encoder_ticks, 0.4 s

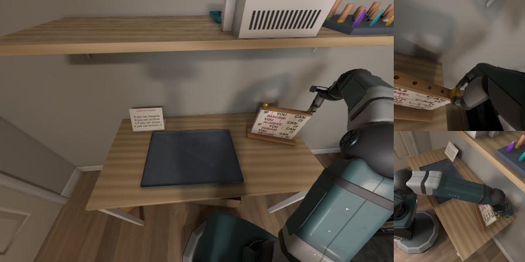R joints 9 31 68 43 0, 731 -93 1009, 0 0 -100, 99 -16 0, 10, tips 12 29 124, 16 64 125, 7 44 72. Torso joints 487. Base. Head 26 49. Camera 11 207 1437, 60 28 -75, 43 -90 0
2153,2405,2825,2542,2048,10,12,29,124,16,64,125,7,44,72,487,0,0,2048,2338,2601

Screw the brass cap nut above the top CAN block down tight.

2154,2405,2825,2542,2049,18,12,24,124,18,69,125,7,44,71,487,0,0,2048,2339,2601
